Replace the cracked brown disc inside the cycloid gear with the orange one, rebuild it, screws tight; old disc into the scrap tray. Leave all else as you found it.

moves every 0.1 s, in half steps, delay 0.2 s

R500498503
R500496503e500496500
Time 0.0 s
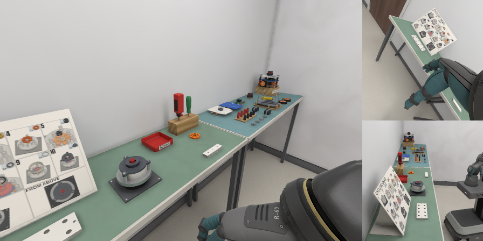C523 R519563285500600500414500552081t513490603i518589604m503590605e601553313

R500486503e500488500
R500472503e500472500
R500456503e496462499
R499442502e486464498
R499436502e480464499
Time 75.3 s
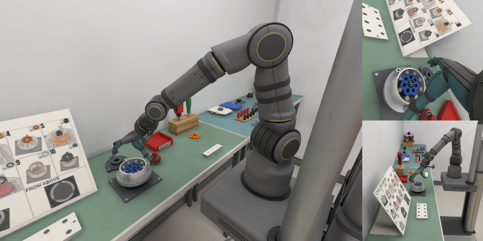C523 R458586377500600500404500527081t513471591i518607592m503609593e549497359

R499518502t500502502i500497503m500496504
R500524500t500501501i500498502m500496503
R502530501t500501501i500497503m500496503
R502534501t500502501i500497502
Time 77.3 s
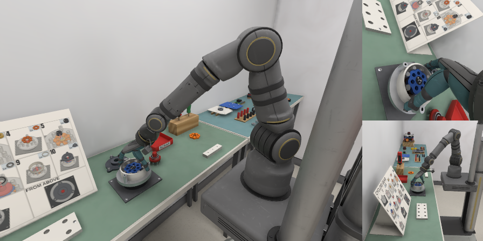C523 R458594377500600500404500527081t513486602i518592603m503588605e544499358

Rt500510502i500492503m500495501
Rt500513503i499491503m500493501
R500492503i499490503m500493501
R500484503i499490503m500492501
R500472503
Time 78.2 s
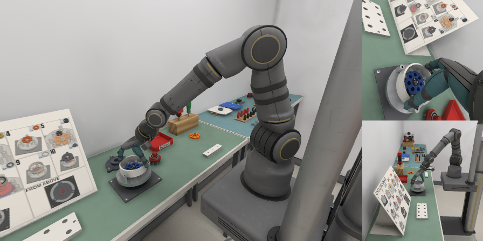C523 R458589377500600500404500527081t513488602i518590604m503588605e547498359

R458460454
R438474431500502500500
R424490417
R418508411
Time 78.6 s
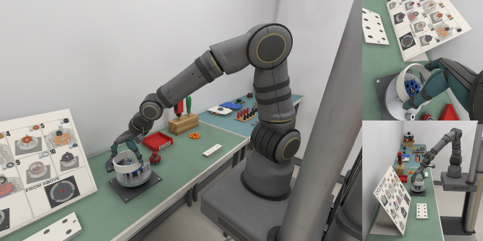C523 R452582370500600500404500528081t513488602i518590604m503588605e547498356

R419528413t498512503e432546442
R432556426e432552444
R447580442499498502500e438554452
R467584464
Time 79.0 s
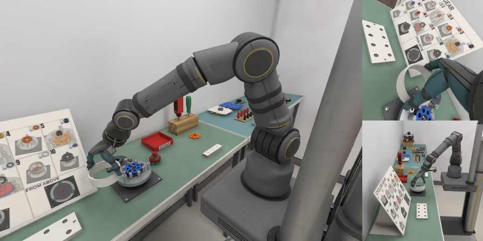C523 R439586356501600500404501528081t512487602i518590604m503588605e535505347

R485574484
R495546496
hold
hold
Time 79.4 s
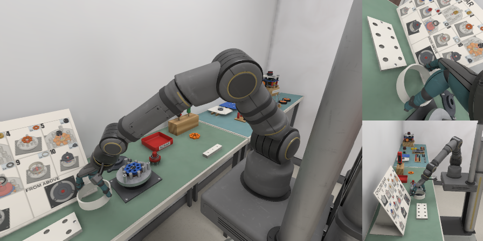C523 R434599351501600500404501528081t512487602i518589604m503588605e528512343

hold
Rt501513502i500492502m501494500
hold
R502504501
R502514501t499509501i499489503m500490501
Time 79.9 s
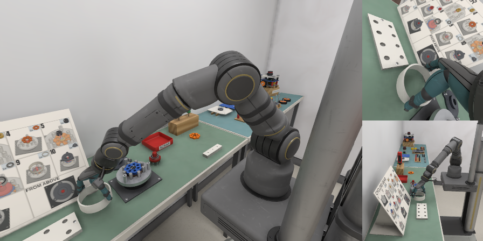C523 R434599351500600500404500528081t513489603i518591603m503589605e528512343

R500524500
R500528500
R500524500
R502516501
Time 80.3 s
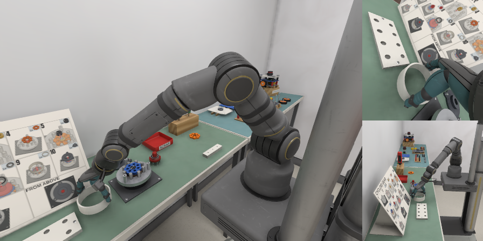C523 R434602351500600500404500528081t514491603i518592603m503590605e526514342

R502510501t499504501i500494502m501495501
R504504501t499500500i500500501m500500501
Rt500499500i500501499m500501499
Rt500499500i500501499m500502499
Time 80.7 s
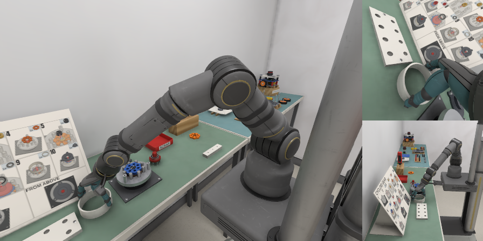C523 R434605351500600500404500528081t514489603i518592603m503590605e526515342

R502488501t500499500i500502499m500502498
R502470501502498501500t500499500i500503498m500503498
R505446507502492501500t500491495i500508494m500509494
R514422515500480500500t499492496i500506496m500507496
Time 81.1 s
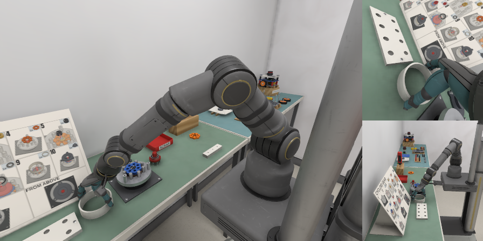C523 R435604351500600500404500528081t514487602i518595601m503593603e526514342

R529410527498468499500t499498498i500501500m500501500
R546408545498460499500i499496503m500497503
R560420559500454500500t500504502m500495503
R568438571500452500500t500501500m500499500
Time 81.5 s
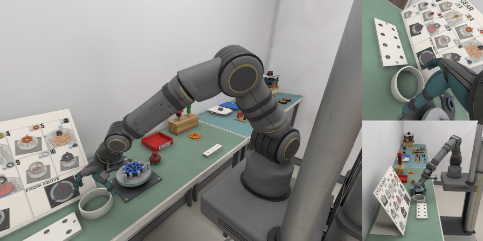C523 R437592353500600500401500516081t513482599i518600598m503598600e534505352

R570462581500450500500t500504501i500497501m500499499
R568488587500450500500t500498499i500497502m500498502
R560506583499454502500t500502501i500495503m500496503
R551518573497460500500t500502502
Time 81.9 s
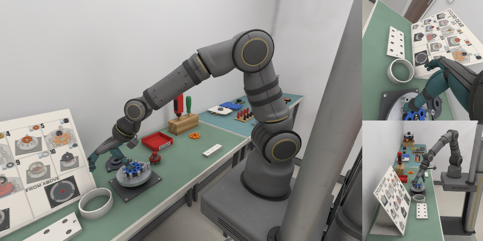C523 R447583363500600500400500492081t513485600i517596600m503596601e543500363

R535516551497470500500i500496502m500496502
R519512530t500504502i500499501m500499500
Rt500506502i500495502m500496501
Rt500502501i500499501m500499501
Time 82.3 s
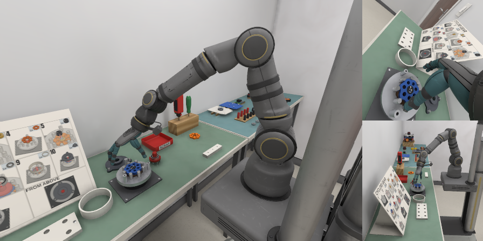C523 R457585376499600500406499466081t513486602i517591604m503591605e547499372

hold
Rm500501500
hold
Rm500495500
Ri498502499m500474496
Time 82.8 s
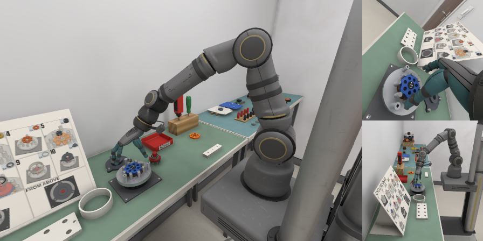C523 R457585377500600500406499465081t513489603i517588605m503590605e546499372

Ri496502499m501454479
Rm502456465
Rm501475464
hold
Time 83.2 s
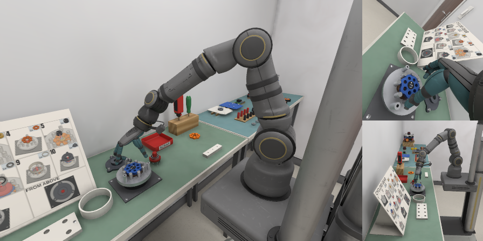C523 R457585377500600500406499465065t513489603i514588604m504545586e546499372

Ri499500500
Rm500499496
Rt500503501i500498501
R500502503t500505501i500496501
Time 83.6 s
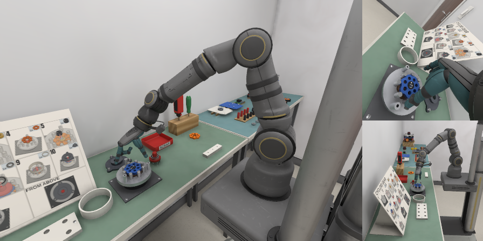C523 R457585377500600500406499465061t513489603i513589604m505537563e546499372

R500506503t500502501i500498501
R500508503t500504501i500496501
R502508501501498498500i500496501
R502508501t500506501i500494501
R502510501t500502500i500498500
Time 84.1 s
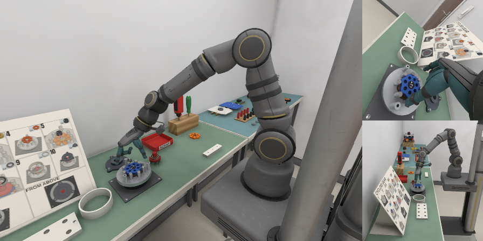C523 R457586377500600500406499465054t513493604i513585605m505536562e546499373

R502510501t500501500i500499500
R502510501t500505501i500495501m500500499
R500514503t500503500i500498500m500501500
R500520503t500502500i500498500
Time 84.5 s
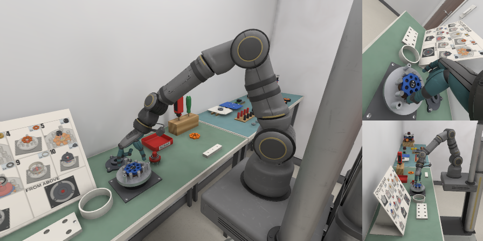C523 R457588377500600500407500464049t513497605i513581606m505536562e545500373

R500526503t500504500i500496500m500500498
R502530501t500498499i500502499m500500501
R502524501t500502500i500498500m500499500
R500516500t500499499i500502499m500500501
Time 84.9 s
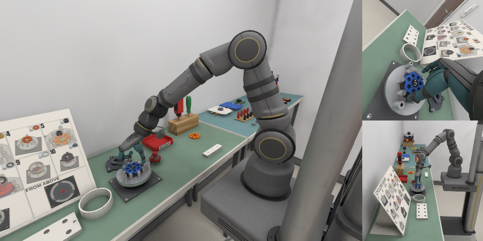C523 R457592377500600500407500464042t513501605i513576606m505537561e543501375

hold
hold
hold
Rt500503500i500496500
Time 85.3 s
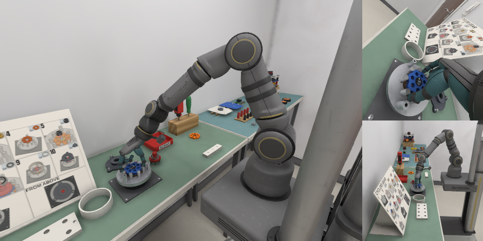C523 R457595377500600500407500464044t513501604i513578605m505537562e542501375

Rt500506500i500493500
hold
Rt500505500i500494500
Rt499500500i500498500
Rt500504500i500494500
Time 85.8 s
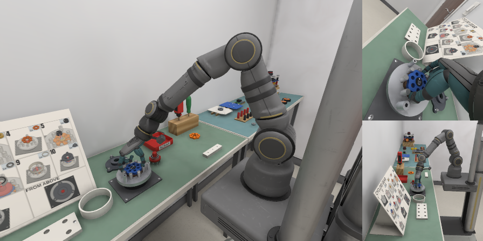C523 R457595377500600500407500464037t513505604i513573605m505537562e542501375

Rt500509500i500490500m500500497
Rt501512500i501487500
hold
R502490504i500487499m500500497
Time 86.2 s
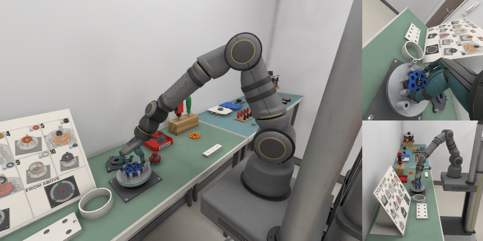C523 R457594377500600500407500464036t513506604i513572605m505537561e542501375

R503482503t500512500i500487499
R502470501m500500497
R505462504m500500497
R520458514
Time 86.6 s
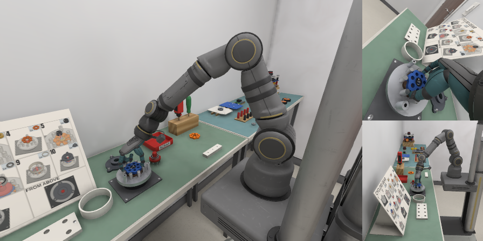C523 R457593377500600500407500464035t514507605i513571605m505537557e543501375

R543460526
R571470543m500501498
R595482555
R608504558
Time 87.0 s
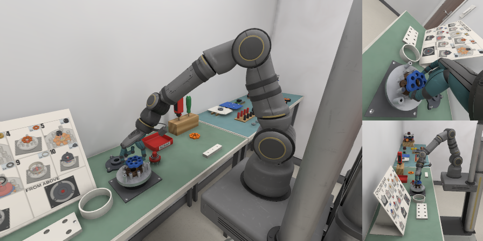C523 R461586379500600500407500464035t513506605i512571605m505537555e550498372

R612526556
R599556548
R578580538
R550586524
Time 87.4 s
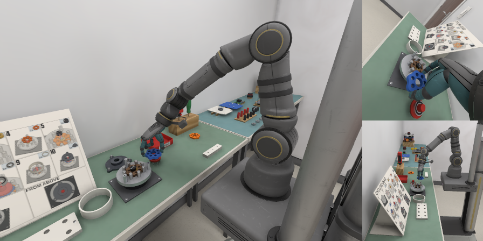C523 R479587389500600500407500464036t513506605i512571605m505538553e558496369

R528576513
R513548506
hold
hold
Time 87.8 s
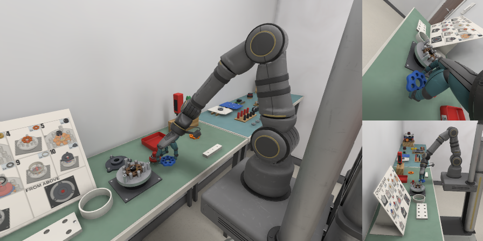C523 R487601392500600500407500464036t513506605i512571605m505538553e554497374

hold
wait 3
R497498500
hold
Rt499512499
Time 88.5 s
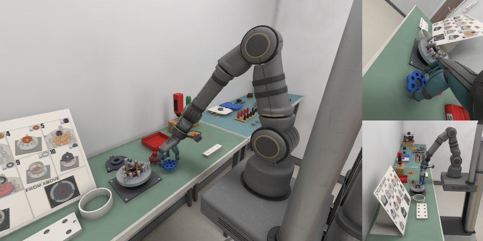C523 R488603392500600500407500464036t513506605i512571605m505538553e554497375

hold
hold
R502510501
R502518501
